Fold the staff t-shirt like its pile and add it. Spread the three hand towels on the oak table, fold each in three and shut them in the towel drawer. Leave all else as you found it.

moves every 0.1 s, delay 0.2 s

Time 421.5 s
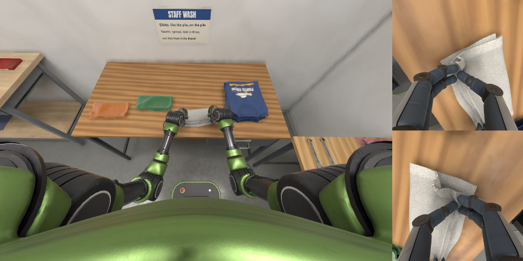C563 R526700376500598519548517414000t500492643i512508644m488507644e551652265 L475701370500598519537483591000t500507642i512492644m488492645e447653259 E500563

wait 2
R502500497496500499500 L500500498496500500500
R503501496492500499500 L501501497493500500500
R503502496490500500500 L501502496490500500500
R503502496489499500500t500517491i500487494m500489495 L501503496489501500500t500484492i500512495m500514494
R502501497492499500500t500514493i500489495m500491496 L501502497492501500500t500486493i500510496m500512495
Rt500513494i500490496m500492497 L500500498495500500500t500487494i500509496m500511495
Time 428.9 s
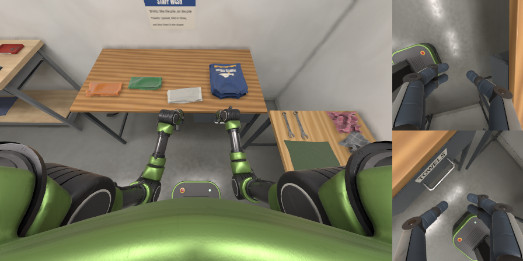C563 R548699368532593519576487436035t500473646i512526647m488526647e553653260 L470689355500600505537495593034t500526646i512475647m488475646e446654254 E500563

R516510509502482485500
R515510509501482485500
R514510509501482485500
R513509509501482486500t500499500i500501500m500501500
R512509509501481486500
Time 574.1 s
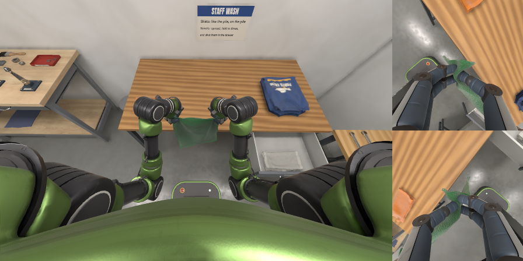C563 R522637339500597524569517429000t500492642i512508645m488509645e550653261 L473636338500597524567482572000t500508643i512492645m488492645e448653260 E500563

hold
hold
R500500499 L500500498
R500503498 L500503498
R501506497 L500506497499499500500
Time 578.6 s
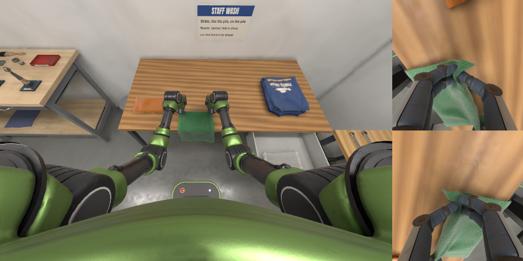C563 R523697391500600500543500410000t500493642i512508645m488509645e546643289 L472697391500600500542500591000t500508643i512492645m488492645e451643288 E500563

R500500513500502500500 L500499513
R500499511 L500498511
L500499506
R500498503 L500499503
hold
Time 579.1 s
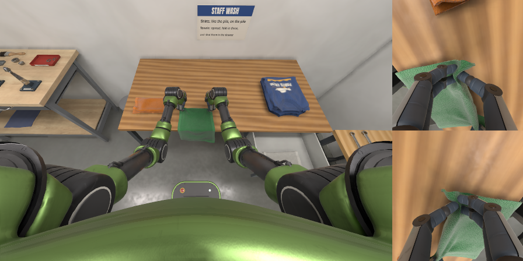C563 R523697397500600500541499409000t500493642i512508645m488509645e545639296 L472697397500600500540500592000t500508643i512492645m488492645e452639295 E500563

hold
hold
hold
hold
hold
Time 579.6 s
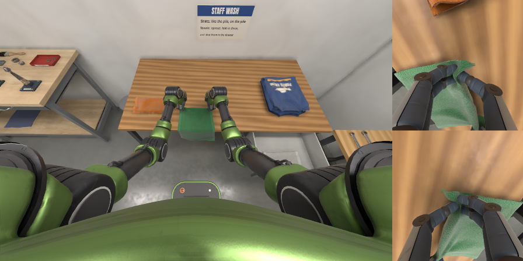C563 R523697398500600500541500409000t500493642i512508645m488509645e545639297 L472697398500600500540500592000t500508643i512492645m488492645e452638296 E500563

hold
hold
hold
hold
hold
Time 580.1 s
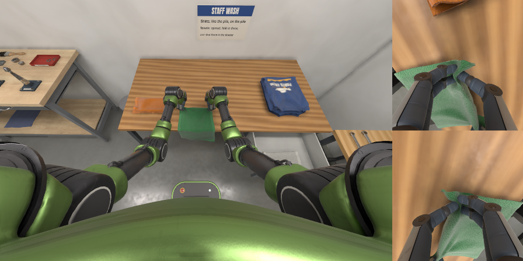C563 R523697398500600500541500409000t500493642i512508645m488509645e545639297 L472697398500600500540500592000t500508643i512492645m488492645e452638296 E500563

hold
hold
hold
hold
hold
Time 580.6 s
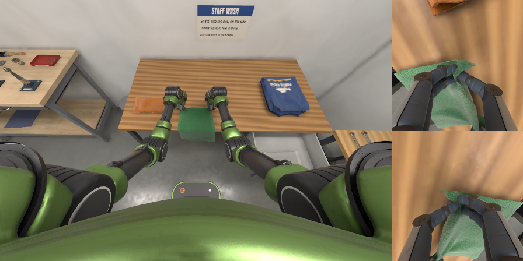C563 R523697398500600500541500409000t500493642i512508645m488509645e545639297 L472697398500600500540500592000t500508643i512492645m488492645e452638296 E500563

hold
hold
hold
hold
hold
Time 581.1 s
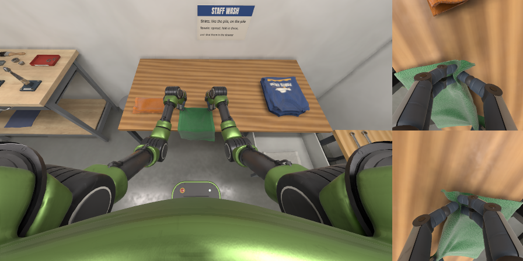C563 R523697398500600500541500409000t500493642i512508645m488509645e545639297 L472697398500600500540500592000t500508643i512492645m488492645e452638296 E500563

hold
hold
hold
hold
hold
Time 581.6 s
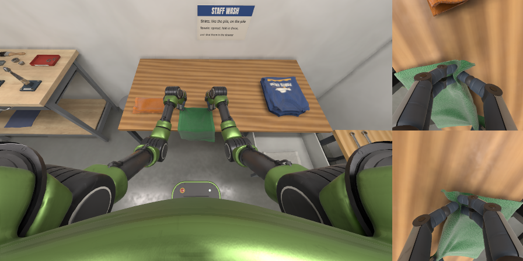C563 R523697398500600500541500409000t500493642i512508645m488509645e545639297 L472697398500600500540500592000t500508643i512492645m488492645e452638296 E500563

hold
hold
hold
hold
hold
hold
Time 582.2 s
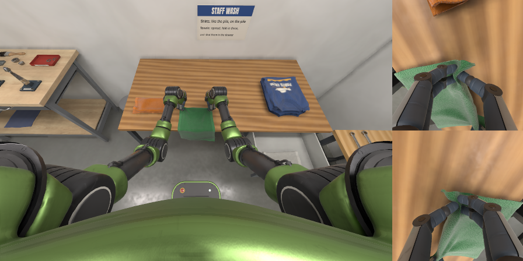C563 R523697398500600500541500409000t500493642i512508645m488509645e545639297 L472697398500600500540500592000t500508643i512492645m488492645e452638296 E500563

hold
hold
hold
hold
hold
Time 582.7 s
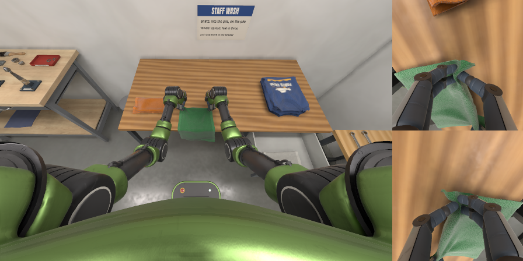C563 R523697398500600500541500409000t500493642i512508645m488509645e545639297 L472697398500600500540500592000t500508643i512492645m488492645e452638296 E500563

hold
hold
hold
hold
hold
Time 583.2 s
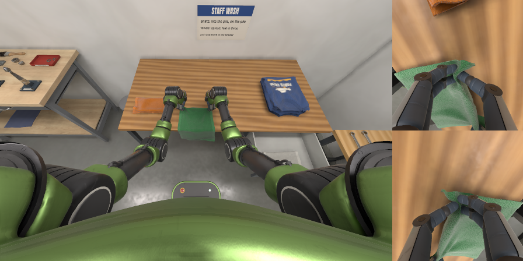C563 R523697398500600500541500409000t500493642i512508645m488509645e545639297 L472697398500600500540500592000t500508643i512492645m488492645e452638296 E500563

B503500500
B509500500
B517500500
B526500500
B534500500
B540500500
B544500500
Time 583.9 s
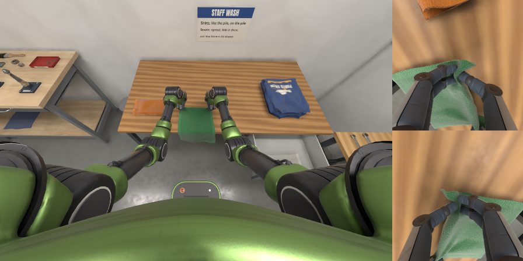C563 R523697399500600500541500409000t500493642i512508645m488509645e545638299 L472697399500600501540500592000t500508643i512492645m488492645e452638298 E500563

B548500500
B550500500
B551499500
B551499500
B550500500
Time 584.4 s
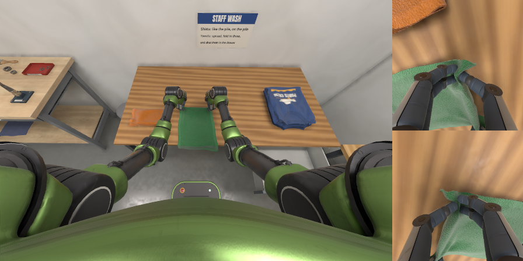C563 R523697398500600500541500409000t500493642i512508645m488509645e545639297 L472697398500600500540500592000t500508643i512492645m488492645e452638296 E500563

B547500499
R500499498 B542500499
B536500500
B530500500
B523500500
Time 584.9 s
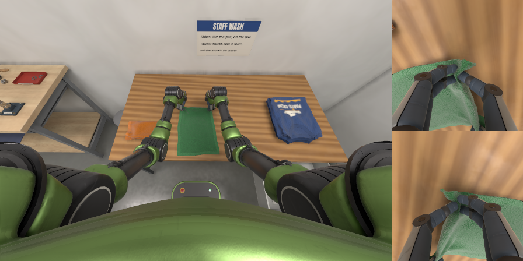C563 R523697398500600500541499409000t500493642i512508645m488509645e545639295 L472697397500600500540500592000t500508643i512492645m488492645e452638294 E500563

B515500500
hold
hold
hold
hold
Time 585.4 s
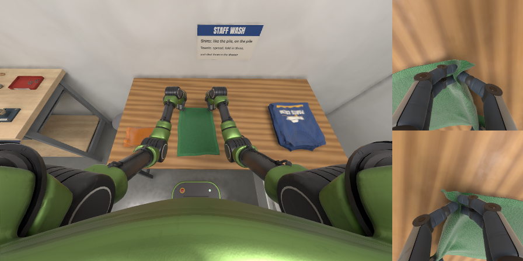C563 R523698397500600499541499409000t500493642i512508645m488509645e545639295 L472697397500600500540500592000t500508643i512492645m488492645e452639294 E500563

hold
hold
hold
hold
hold
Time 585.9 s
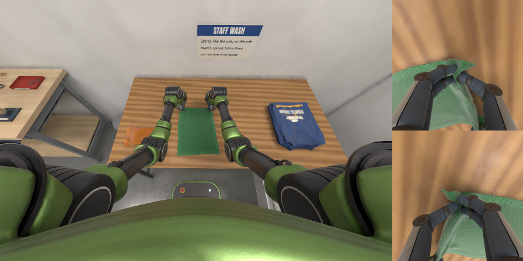C563 R523697398500600500541499409000t500493642i512508645m488509645e545638297 L472697398500600500540500592000t500508643i512492645m488492645e452638296 E500563

hold
hold
hold
hold
hold
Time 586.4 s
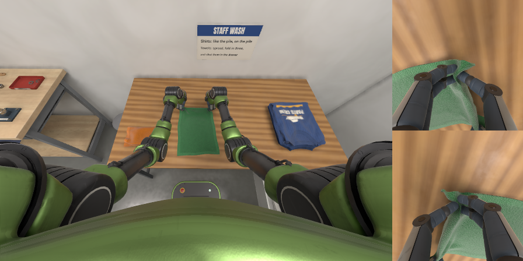C563 R523697398500600500541500409000t500493642i512508645m488509645e545639297 L472697398500600500540500592000t500508643i512492645m488492645e452638296 E500563

R500502499 L500501499
R500505500 L500505500
R500508501 L500509501
R500510502 L500511502
R500512503 L500512503
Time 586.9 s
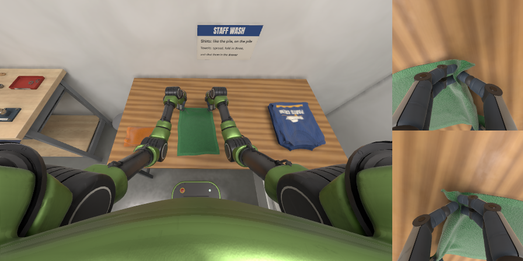C563 R523698398500600500541500409000t500493642i512508645m488509645e545639297 L472698398500600500540500592000t500508643i512492645m488492645e452638296 E500563

R500513503 L500512503
R500512502 L500511502
R500509501t500516492i500487494m500485494 L499509501t500483491i500515494m500514494
R500505500t500514493i500489495m500487495 L499506500t500486493i500512495m500511495
Rt500513494i500490496m500488495 Lt500488495i500511496m500510496
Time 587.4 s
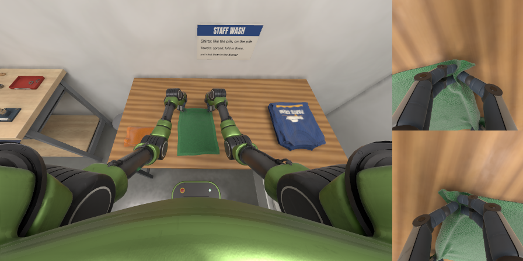C563 R523703400500600500541499409000t500493642i512508645m488509645e545637299 L472703399500600500540500592000t500508643i512492645m488492645e452637298 E500563

Rt500508496i500493497m500492496 Lt500492496i500507497m500507497
Rt500498501i500501500m500500499 Lt500501500i500499500m500499500
Rt500492503i500507501m500506501 Lt500508502i500494501m500494501
Rt500490503i500507502m500506502 Lt500509502i500493501m500493501
Rt500491503i500507502m500506502 Lt500508502i500493501m500493501
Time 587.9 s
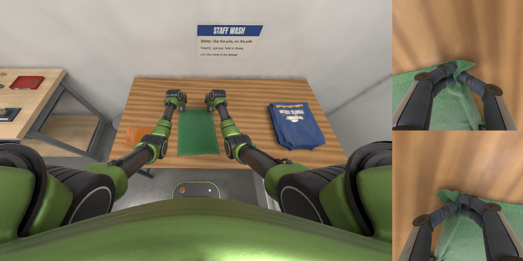C563 R523705400500600500541500409000t500492643i512509645m488510645e545637299 L472704400500600500540500592001t500509643i512491646m488491645e452637298 E500563

Rt500493501i500505501m500505501 Lt500506501i500494500m500494500
Rt500495500i500504500m500504500 Li500497500m500497500
Ri500503500m500503500 Lt500501500
Rt500498500i500503500
Rt500496500i500503500m500503500 Lt500502500i500497500m500497500
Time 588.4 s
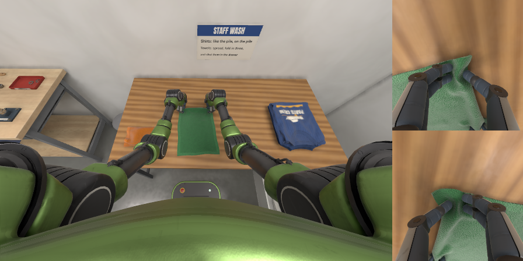C563 R523705400500600500541500409019t500480646i512517647m488517647e545637299 L472704400500600500540500592020t500519645i512482646m488482646e452637298 E500563

Ri500503500
Ri500503500m500503500
hold
Rt500497500i500505500m500504500 Lt500503500i500497500m500497500
Rm500503500
Ri500504500
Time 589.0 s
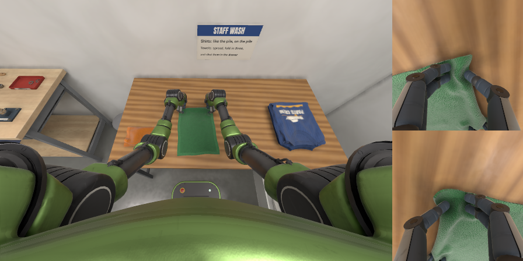C563 R523705400500600500541500409028t500476645i512521646m488521647e545637299 L472704400500600500540500592024t500521645i512480646m488480646e452637298 E500563

hold
Rt500502500i500499500m500498500
Rt500507498i500494499m500494499
Rt500512497i500490498m500491498
Rt500511497i500491498m500492498
Rt500506499i500495499 Lt500503500i500497500m500497500
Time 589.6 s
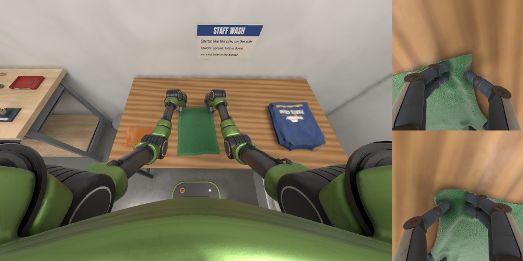C563 R523705400500600500541500409026t500478644i512522646m488520646e545637299 L472704400500600500540500592029t500524645i512477646m488477646e452637298 E500563

Rt500499500i500501500m500501500
Rt500492502i500506501m500507501
Rt500488503i500510502m500511502
hold
hold
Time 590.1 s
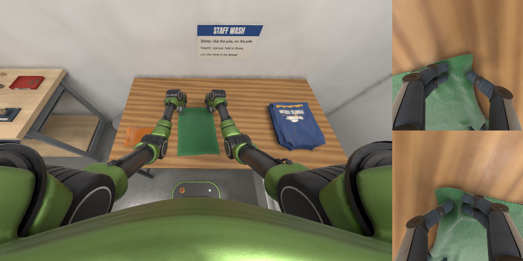C563 R523705400500600500541500409020t500481644i512519645m488518645e545637299 L472704400500600500540500592034t500526645i512475646m488475646e452637298 E500563

Rt500495500i500505500m500505500 Lt500503500i500497500m500497500
Rt500495500i500504500m500504500
Rt500495500 Li500498500
hold
L500498499
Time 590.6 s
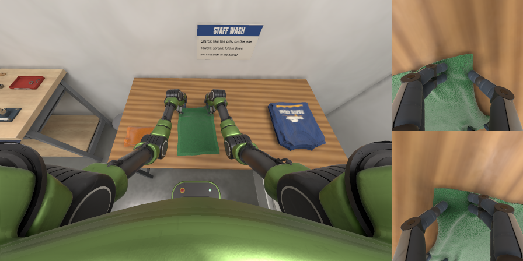C563 R523705400500600500541500409039t500471645i512527646m488527646e545637299 L472704400500600500540500592039t500528645i512472646m488473646e452637298 E500563

R500496499 L500495499
R501491499 L500491499i500499500
R501486499500499500500 L500487499
R502483499t500501500i500501500m500501500 L500483499500501500500t500501500i500499500m500499500
R504482498500498500500 L500482498500502500500
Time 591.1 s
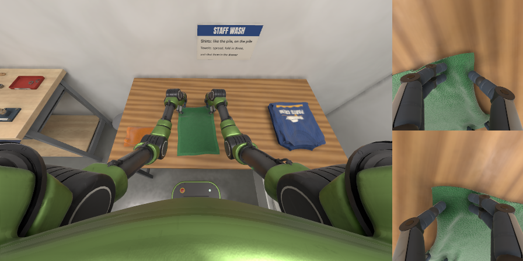C563 R523703400500600500541500409042t500469645i512528646m488528646e545637299 L472703400500600500540500592040t500529645i512472646m488472646e452637298 E500563

R506481497500498500500i500502500m500502500 L500481497500503500500t500501500i500499500
R507483497500498500500m500501500 L500483496t500501500
R507486497500498500500 L500486497500502500500
L500491498
R502495498t500499500 L500495498
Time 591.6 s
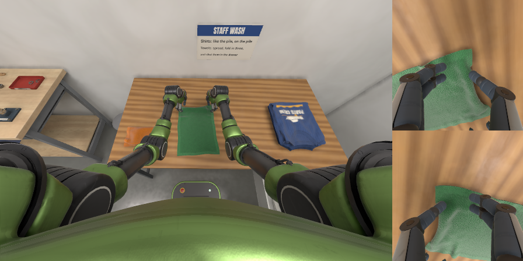C563 R525696400500600500544500410042t500470645i512530646m488529646e546638298 L472696399500600500542500591042t500530645i512471646m488471646e452637297 E500563

hold
hold
hold
B497500500
B487500500
B472500500
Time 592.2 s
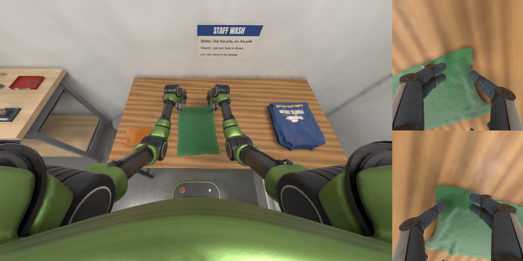C563 R525695399500600500544500410043t500469645i512530646m488529646e546638298 L472695399500600500543500590042t500530645i512471646m488471646e452638297 E500563

B459500500
B448500500
B441500500
B439500500
B441499500
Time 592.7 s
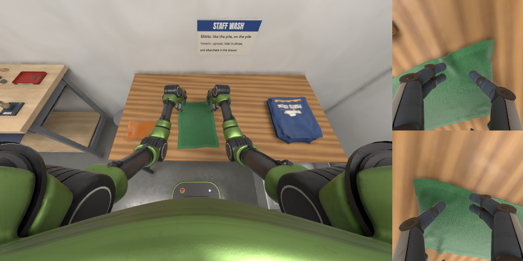C563 R525695398500600500544500410043t500469645i512530646m488529646e546639295 L472694397500600500543500590042t500530645i512471646m488471646e451638294 E500563

B445499500
B453500500
B465500500
L500500501 B478500500
R500501502
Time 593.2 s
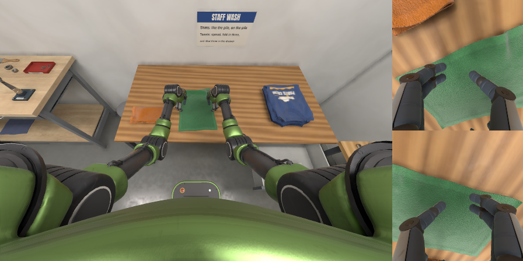C563 R525695400500600500544500410043t500469645i512530646m488529646e546638299 L472694400500600500543500590042t500530645i512471646m488471646e451638298 E500563

hold
hold
hold
hold
hold
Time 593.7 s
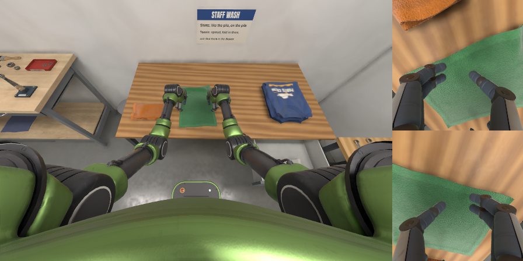C563 R526695400500600499544499410043t500469645i512530646m488529646e546638298 L472695399500600500543500590042t500530645i512471646m488471646e452637297 E500563

hold
hold
hold
hold
hold
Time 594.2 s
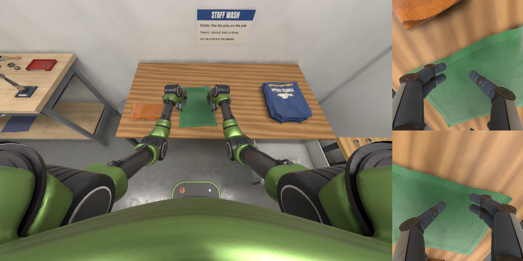C563 R526695400500600500544500410043t500469645i512530646m488529646e546638298 L472694399500600500543500590042t500530645i512471646m488471646e452638297 E500563

hold
R500499498
R500502498 L501502496
R500507497499499500500 L502506494499499500500
R500512496499499499500 L503512492499499501500
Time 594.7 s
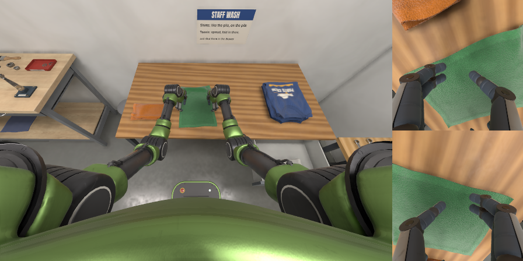C563 R526695399500600500544500410043t500469645i512530646m488529646e546638298 L472694399500600500543500590042t500530645i512471646m488471646e452638297 E500563

R500515495498499499500 L503515491498499501500
R500517496499499499500 L503517491
R500517497 L502517493499499501500
R500516498 L501517495
R500513499 L500514496
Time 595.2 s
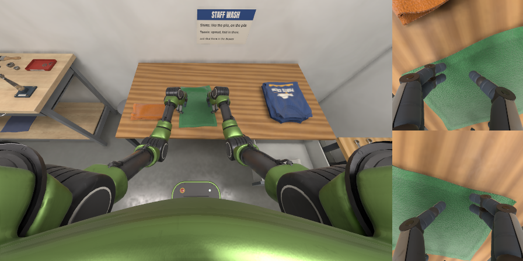C563 R526700398501600498545498411043t500469645i512530646m488529646e546638298 L473699396499600498542502591042t500530645i512471646m488471646e452638295 E500563

R500509499 L500510497
R500506499 L500507498
hold
hold
R500502498499500500500
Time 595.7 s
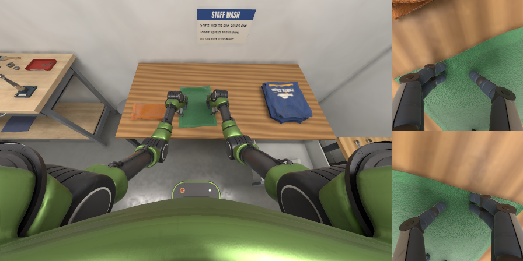C563 R526705398501600498546498411043t500469645i512530646m488529646e546638298 L473705395498600498541502591043t500531645i512471646m488471646e452639295 E500563

Rt500502500i500498500m500498500
Rt500506499i500495500m500495500 Lt500494499i500504500m500504500
Rt500513497i500490498m500490498 Lt500488497i500509498m500508498
R500502498t500518495i500487497m500487497 Lt500484495i500512497m500512497
Ri500489497m500489497 Lt500487497i500511498m500511498
